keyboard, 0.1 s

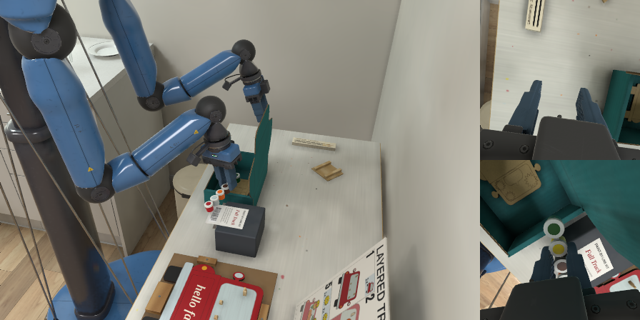R -34 726 898, 17 98 -3, 82 -16 -54, 20. L 77 710 1249, 30 95 -8, -26 0 -97, 48. Base. Camera 853, 0 59 81, 100 0 0

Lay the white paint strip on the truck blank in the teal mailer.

R> d7 w22 q3 j1 x10
